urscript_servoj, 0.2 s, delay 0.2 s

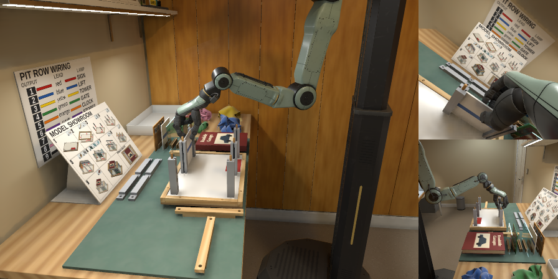R joints -35 5 107 -15 -74 22, 540 283 169, 7 2 -100, 97 22 7, 16, tips 19 39 149, 31 74 150, 8 74 149, -13 50 75. Torso joints 843. Base. Camera 26 1300 581, 36 -86 -36, -93 -37 -3
servoj([-0.6171, 0.0875, 1.8704, -0.2641, -1.2929, 0.3821])
rq_move(219)
set_thumb([0.019, 0.039, 0.149])
set_index([0.031, 0.074, 0.150])
set_middle([0.008, 0.074, 0.149])
set_ring([-0.013, 0.050, 0.075])
set_torso([0.843])
set_base([0.000, 0.000, 0.0000])

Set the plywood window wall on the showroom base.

servoj([-0.5820, 0.1220, 1.9221, -0.2364, -1.3685, 0.3282])
rq_move(222)
set_thumb([0.020, 0.040, 0.149])
set_middle([0.008, 0.074, 0.150])
set_ring([-0.013, 0.049, 0.079])
set_base([0.000, 0.000, -0.0003])
